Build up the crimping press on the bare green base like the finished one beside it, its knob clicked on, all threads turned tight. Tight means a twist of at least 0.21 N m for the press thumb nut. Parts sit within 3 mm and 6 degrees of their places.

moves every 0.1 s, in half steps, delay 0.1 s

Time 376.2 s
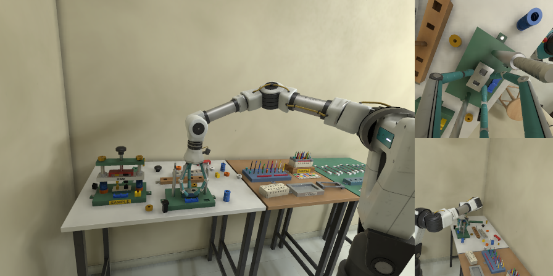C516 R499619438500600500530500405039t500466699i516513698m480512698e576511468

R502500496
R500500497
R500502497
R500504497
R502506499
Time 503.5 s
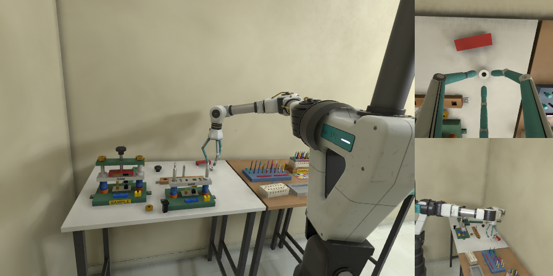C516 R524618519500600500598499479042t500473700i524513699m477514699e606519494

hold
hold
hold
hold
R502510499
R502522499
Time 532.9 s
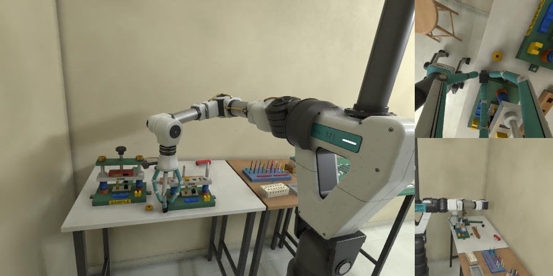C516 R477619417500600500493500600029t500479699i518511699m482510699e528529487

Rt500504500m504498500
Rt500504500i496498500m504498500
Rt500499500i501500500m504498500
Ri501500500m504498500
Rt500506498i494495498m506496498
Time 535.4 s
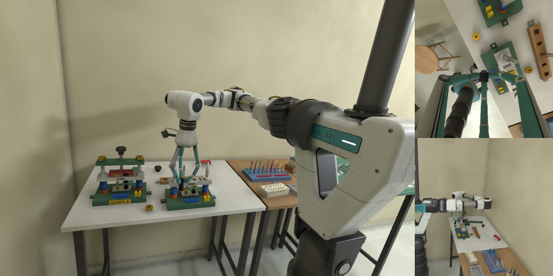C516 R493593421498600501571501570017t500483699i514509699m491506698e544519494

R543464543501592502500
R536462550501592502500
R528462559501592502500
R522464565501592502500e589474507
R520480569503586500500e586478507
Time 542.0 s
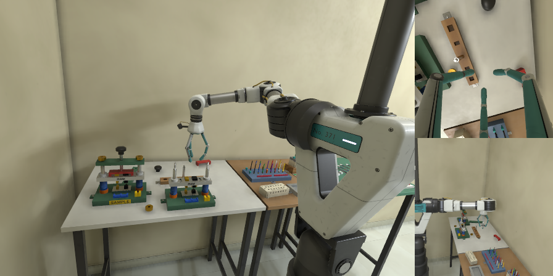C516 R498604501503600506540493591054t500466700i528517699m472516700e583509495

R532512613508412497500e525508497
R540514617508412497500e528514497
R543516624506410498500
R547520627506412498500
R545532618507422500500
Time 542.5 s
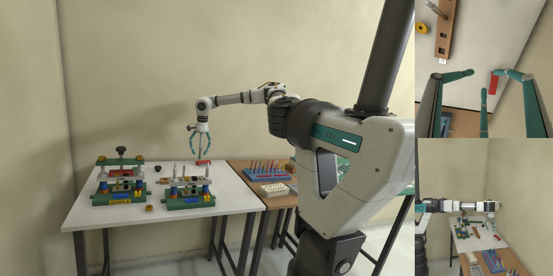C516 R505607525500599511481489598054t500466700i528517699m472516700e590510494

R539546598507436500500
R525554566506456501500
R512552533e489530505
R505540511e491526504
R501526502
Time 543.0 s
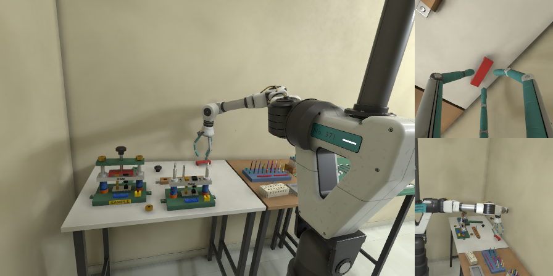C516 R510617538496599513454487588054t500466700i528517699m472516700e591514494

hold
hold
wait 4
R499496496
R498496494
hold
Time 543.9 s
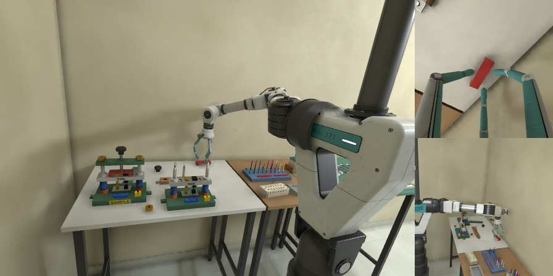C516 R510619538496599513453486587054t500466700i528517699m472516700e591515494

hold
hold
R500512497
R500526497
R499530498
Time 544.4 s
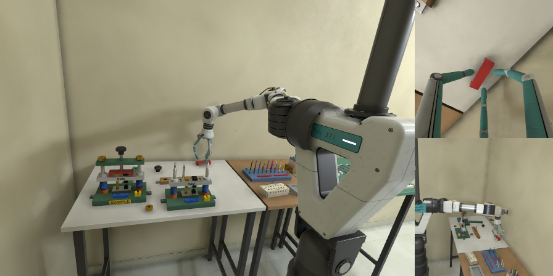C516 R510620538496599513453486587054t500466700i528517699m472516700e590515494

R499522498
R500512497
hold
hold
Rt500504500i498498500m503498500
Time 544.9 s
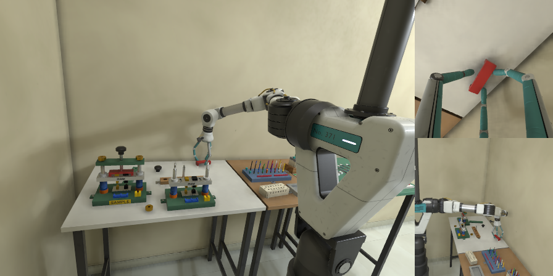C516 R510624538496599513453486587054t500466700i528517699m472516700e589516495

Rt500506500i496497500m504497500
Rt500506500m505497500
Rt500506500i496498500m505497500
Rt500506500i496498500m505497500
Rt500506500i496498500m505497500
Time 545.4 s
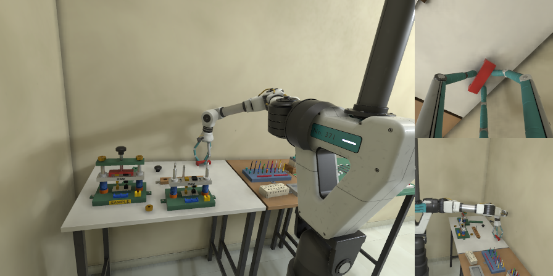C516 R510624538496599513453486587040t500474700i523514699m478513700e589516495

Rt500501499i496497500m500499500
Rt500500499i496496500
Ri496496500m499500499
Ri495496500
Ri495496500
Rt500501500i495496499
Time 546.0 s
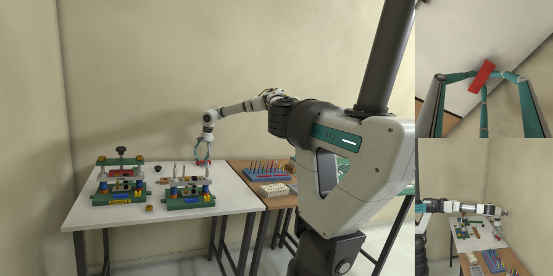C516 R510624538496599513453486587037t500473700i519512700m478513699e589516495

Rt500507498i494495497m506496498
Rt500513496i488491494m513492496
Rt500518495i483488493m518489494
Rt500516495i484488493m515490495
Rt500517496i488487495m509490497
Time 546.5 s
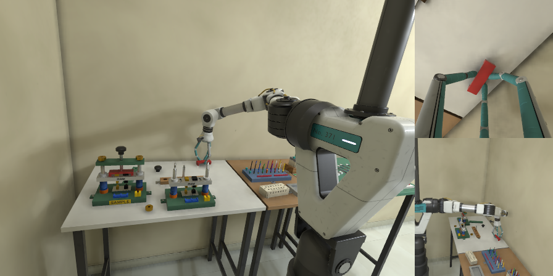C516 R510624538496599513453486587024t500475699i509511697m489510696e589516495

Rt500516495i494487496m504491498
Ri496486497m502490498
hold
Ri497485497m502490498
R500494497
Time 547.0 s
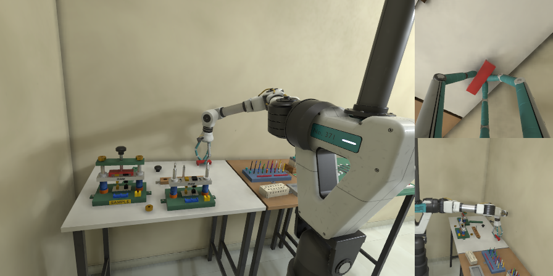C516 R510624538496599513453486587022t500474699i507510697m490509696e589516495

R500474497
R499446496t500518495i498485496m501490498
R499416486e512482496
R497396465499500498500e515474494
R492400427499502498500i499484497m500490498e517472493
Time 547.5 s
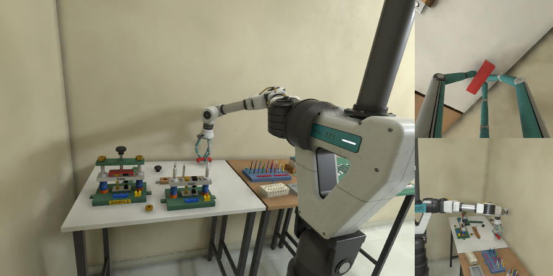C516 R510615537496599513453486587022t500474699i507509697m489509696e592513494

R487416386497504500500e519472492
R483434357496506498500e508474494
R481444344496508498500i499485498m499490499e502478496
R480450339494508499500e492482499
R481454336494508499500m498489499e484486502
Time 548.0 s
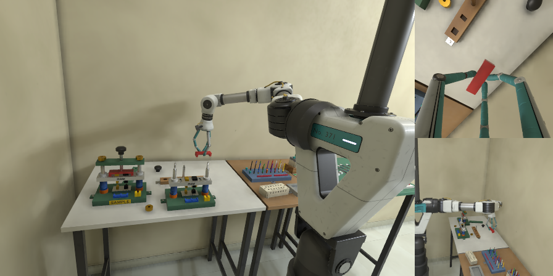C516 R506601514497599512456488589022t500473699i508509697m489508696e596507492

R481454334493508497500e476488505
R481454334493508497500e464496509
R480454335493508497500e454500511
R480454335494508499500e446508514
R481454336494508499500
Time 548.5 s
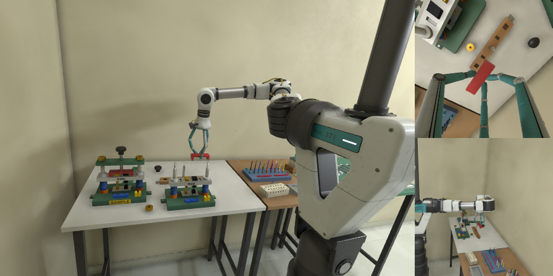C516 R502592481498600509461491592022t500473699i508508697m489508697e589505493

R482456335494508499500
R481464336494508499500
R482480345494508499500
R487518383
R495556425e441522503
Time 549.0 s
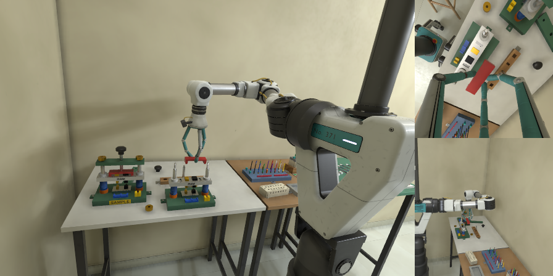C516 R498585450499600506466494594022t500473699i508508697m489508697e570508496

R500570463497502500500
R501564484
R503544493
R503526498
hold
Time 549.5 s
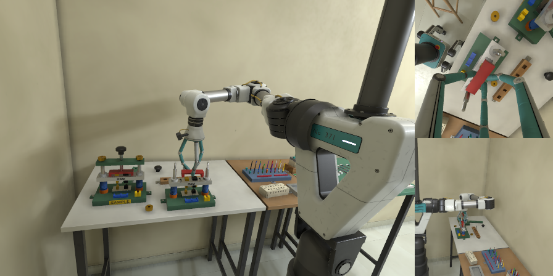C516 R497597443499600505467495594022t500473699i508508697m489508697e565511496

hold
hold
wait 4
R504498499
hold
hold
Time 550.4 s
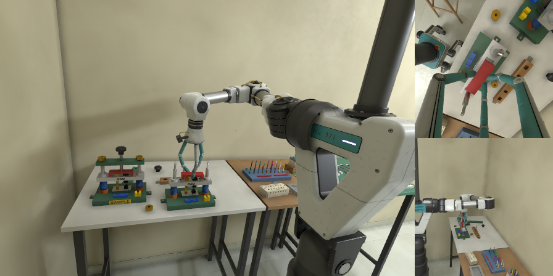C516 R498598443499600504467496594022t500473699i508508697m489508697e566510496

hold
hold
R498498497497498500500
R493498497494496499500
R492498499493496500500t500520494i501486497
R493498497
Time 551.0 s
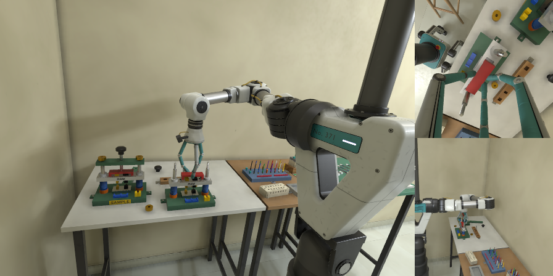C516 R497599443499600502466498594022t500473699i508508697m489508697e566510496

hold
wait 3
R502498499
R502498499500500497500
R502500499502500496500
R502504499502500496500
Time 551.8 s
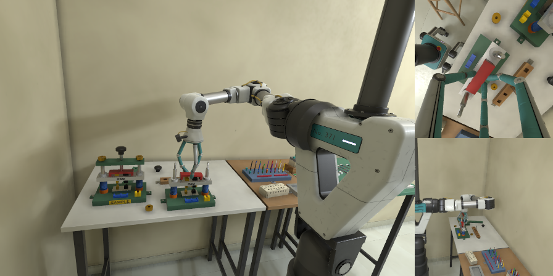C516 R496599443500600501465499594022t500473699i508508697m489508697e565511496

R502506499
R502508499
R503506498
R503508498
R503510498
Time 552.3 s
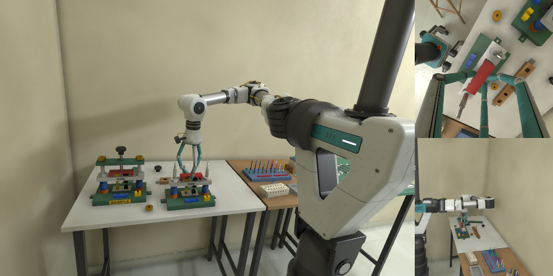C516 R496600443501600502465499594022t500473699i508509697m489508697e564511496

hold
R500496497
hold
hold
hold
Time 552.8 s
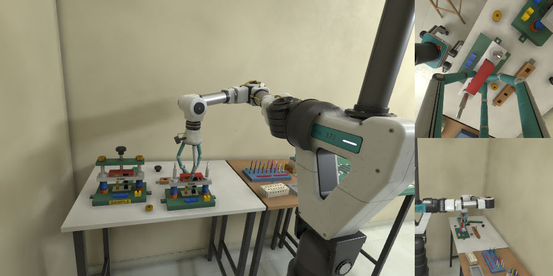C516 R496600443501600502465499594022t500473699i508509697m488508697e564511496

hold
hold
R503496498
R503492498
hold
R502492499
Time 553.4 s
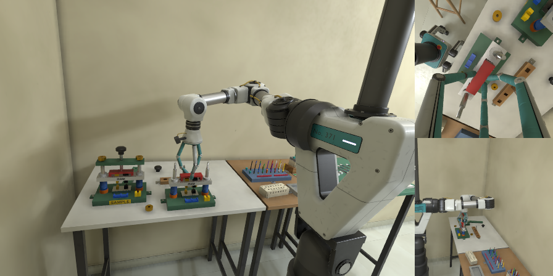C516 R496600443501600502465499594023t500473699i508509697m488508697e564511496

hold
R500494497
hold
hold
hold
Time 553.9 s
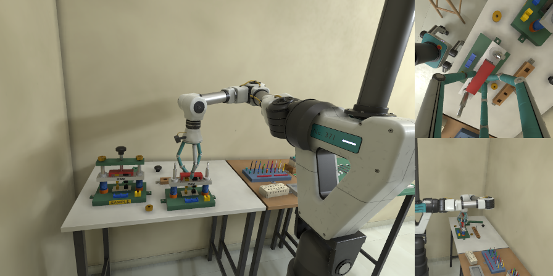C516 R496599443501600502465499594023t500473699i508509697m488508697e564511496

hold
R502498499499502498500
R500498497
R500500497498504497500
R500500497498504497500
R500502497
hold
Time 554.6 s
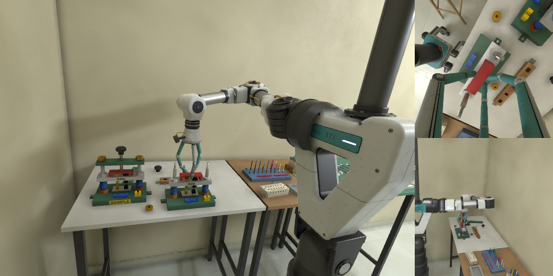C516 R496599443503600501467500594023t500473699i508509697m488508697e563511496

R503502498
R503504498
R503506498
R502508499
hold
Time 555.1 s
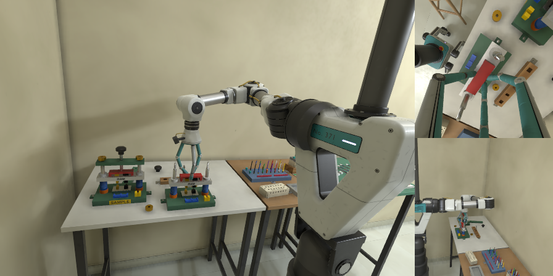C516 R496601443503600500468501595023t500473699i508509697m488508697e563511496

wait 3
R503498498t500510497i500494499m500494499
Rt500501500i500500501m500500501
Rt500499500i501500500m499501500
Rt500499500i502501500m498501500
Rt500498500i503500500m497500500
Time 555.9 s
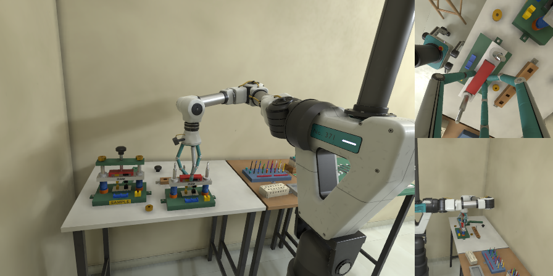C516 R496602443503600500468501595026t500471699i508510697m488509697e562511496

Rt500498500i504501500m497501500
Rt500491500i516506501m487506501
Ri519507502m486507502
Rt500496501i515505502
Rt500502500m494503501
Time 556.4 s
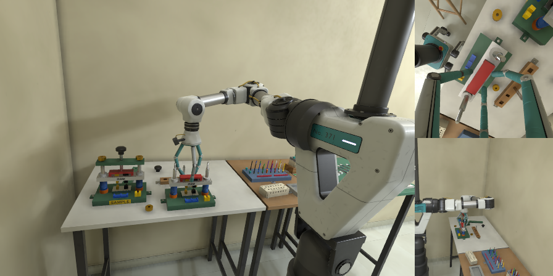C516 R496602443503600500468501595055t500462699i527517699m473516699e562511496

Rt500504501
Rt500503500
R500496497
hold
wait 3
R503474498
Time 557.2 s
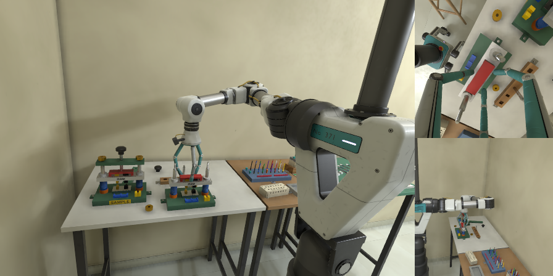C516 R496601443503600500468501595055t500466699i529517699m471517699e562511496

R502448499t500497500i503502500m497501500
R498414504500504500500t500492500i507504500m493504500
R487400512500512500500t500493500
R458426540500534500500
R424468569500554500500e484510502
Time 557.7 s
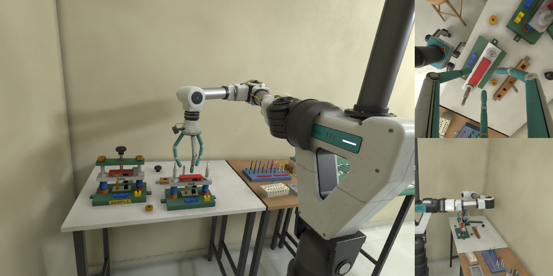C516 R493588445503600500474501596069t500459699i535520699m465521699e564510496

R404508589500572500500e464516499
R397532596501582502500e456518497
R398542591501588502500e450520496
R399544582502590503500e441526493
R398542571504590502500
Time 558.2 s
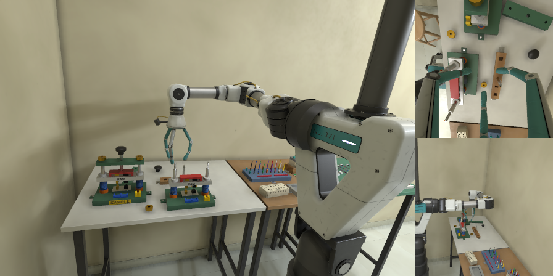C516 R474593463503600498528501596070t500459699i536521699m464521699e555514495

R394542562504590502500
R391542551504588502500
R387542542504588502500
R382542535504588502500
R375544528504590502500
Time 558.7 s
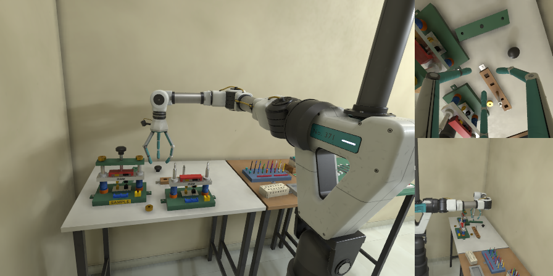C516 R451602474502600498578500562070t500459699i536521699m464521699e538522492

R367548524504588502500
R365552521504584502500
R383560515504570502500
R412566512504554502500
R449564505504534502500
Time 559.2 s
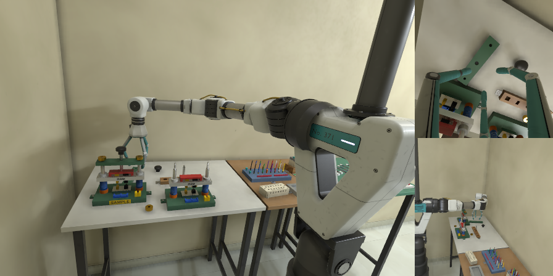C516 R426613478501600499599499514070t500459699i536521699m464521699e515534480

R477556502
R493538500
R499522498
R502510499
hold
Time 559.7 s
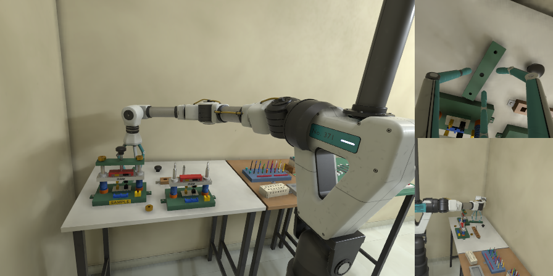C516 R423621479501600500600499506070t500459699i536521699m464521699e512537477

hold
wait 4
R504494499
hold
hold
R504496499
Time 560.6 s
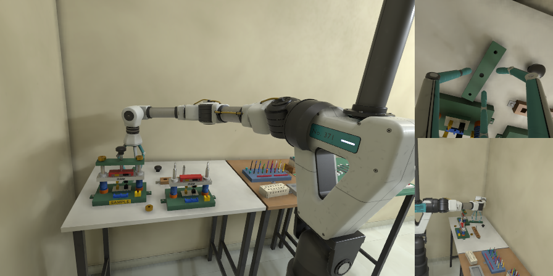C516 R423622479501600500600499506070t500459699i536521699m464521699e512537477

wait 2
R503512498
R503526498
R503530498
R503524498
hold
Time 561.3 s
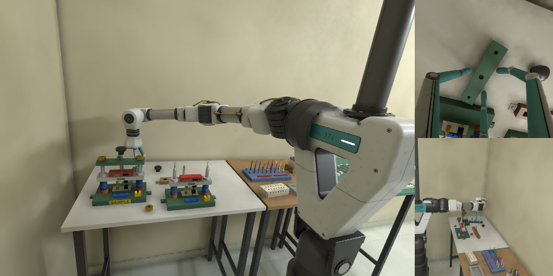C516 R423626479501600500600499506070t500459699i536521699m464521699e512538476

hold
hold
Rt500503500i498499500m502499500
Rt500505500i496498500m504498500
Rt500505500
Rt500505500i496498500m504498500
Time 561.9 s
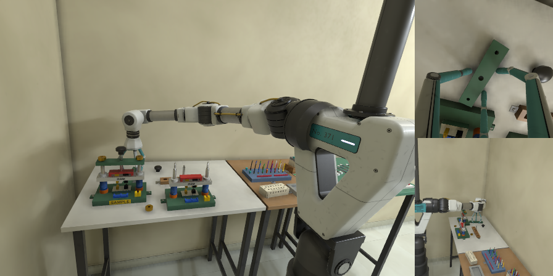C516 R423627479501600500600499506064t500462699i533519699m467520699e512539476

Rt500505500i496497500m504497500
Rt500505500i496497500
Rt500505500i496497500m503497500
Rt500499500i501500500m503497500
Rt500499500m504497500
hold
Rt500505499i495497499
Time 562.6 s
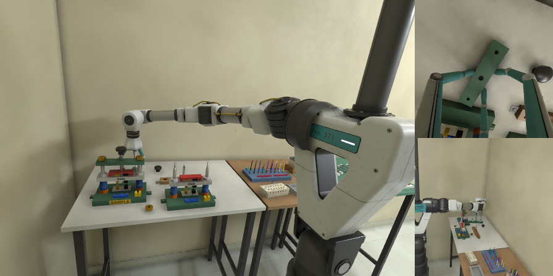C516 R423627479501600500600499506055t500466700i530518699m473516699e512539476

Rt500514497i484491497m512492497
Rt500522494i476486493m521487493
Rt500523494i479485493m523485492
Rt500526493i485483494m517483493
Rt500525494i492482496m509482496
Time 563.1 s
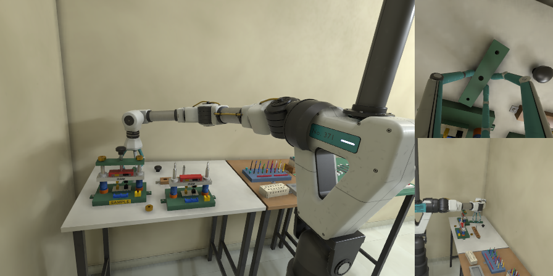C516 R423627479501600500600499506037t500468699i515516697m486515697e512539476

Rt500524494i493481496m506481496
Ri494480496m506480496
Rm505479496
Ri495480496m504479496
hold
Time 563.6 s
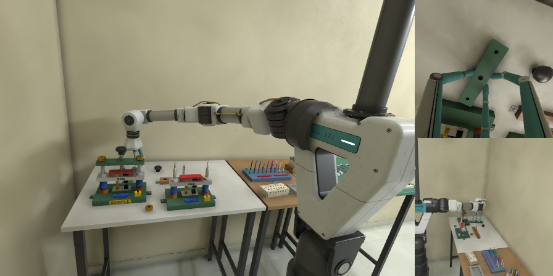C516 R423627479501600500600499506037t500467699i516514697m485513697e512539476

R503492498i497480496m503480496
R503472498
R509446499500502500500i499480496m502480496
R534422500500510503500
R570410501500522500500
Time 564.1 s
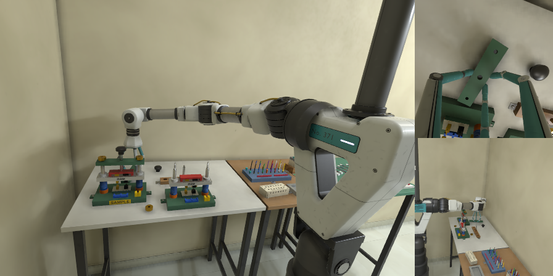C516 R424621479500600500600500505037t500465700i516512697m485512697e514536478

R608412503500536500500
R638420504500548500500
R655426499500558500500
R663426494499566498500
R662426479499570498500e639422543
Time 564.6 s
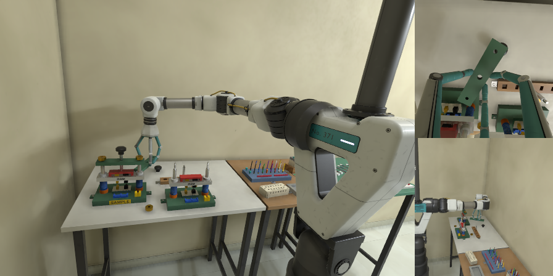C516 R449606480499600501596501473037t500465700i516512697m485512697e538522492

R659424464497574500500e635432531
R650424441497576500500e624438519
R640424421496578498500e609448510
R627426399498576497500
R613428384498574497500
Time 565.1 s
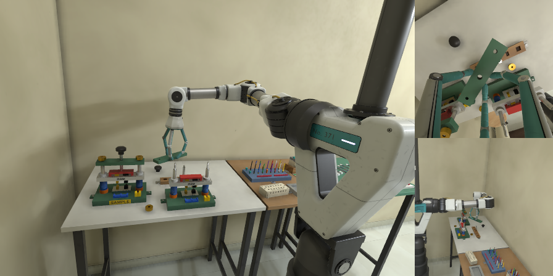C516 R477592469499600500571501429037t500465700i517512697m485512697e563509496

R601430373499568498500t500528493i499482497m501481497
R593432369499562498500e525484497
R580440376499554498500e510498500
R571452390499544498500
R550478419499530498500
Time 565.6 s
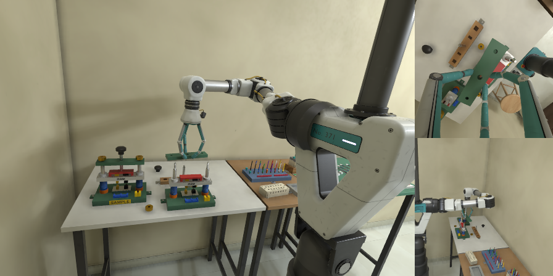C516 R495580444500600500536501407037t500465700i517512697m485512698e568506495

R533502449
R516514474497508500500
R506514488
R504508495
hold
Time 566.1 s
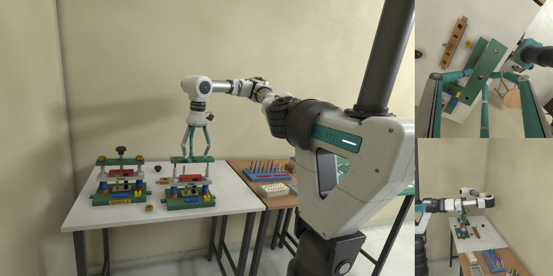C516 R499581438500600499529499404037t500465700i517512698m485512698e567506495

R503498498
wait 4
R500496497
Rt500529492
hold
hold
hold
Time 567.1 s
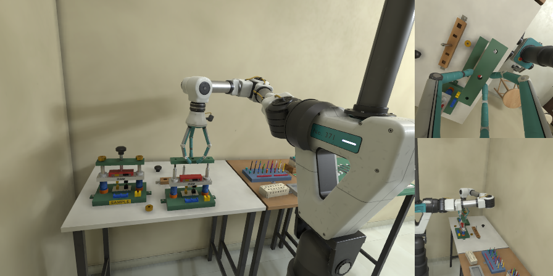C516 R499582438500600499529499404037t500465700i517512698m485512698e567506495

R502498496503500500500
R504498495504500502500
R504498495505500504500
R504498495504500502500
R503500498
hold
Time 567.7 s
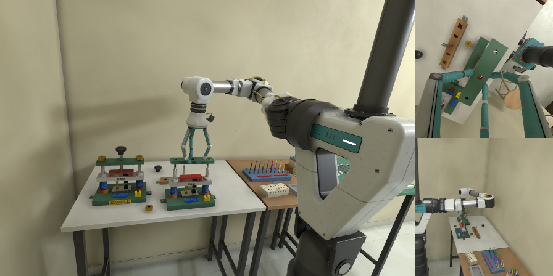C516 R499582438499600501529502404037t500465700i517512698m485512698e566506495

R502502499
R503502498
R503502498
R502504496
hold
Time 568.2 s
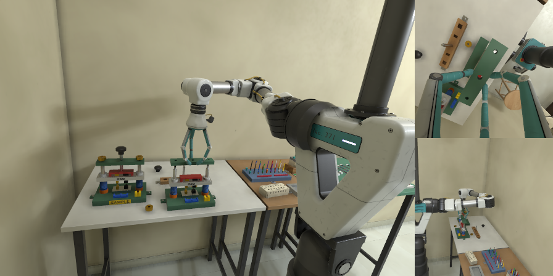C516 R499583438499600501529502404037t500465700i517512698m485512698e566506495

hold
hold
hold
R502506499
R502516499
R503522498
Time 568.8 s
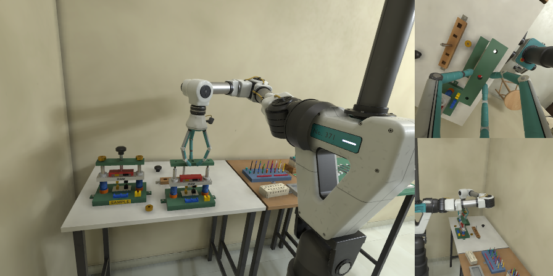C516 R499585438499600501529502404037t500465700i517512698m485512698e566506495

R503522498
R503518498
R503516498t500522494i496492498m504492498
Rt500508498i500495499m500495499
Rt500499500i501500500m499500500
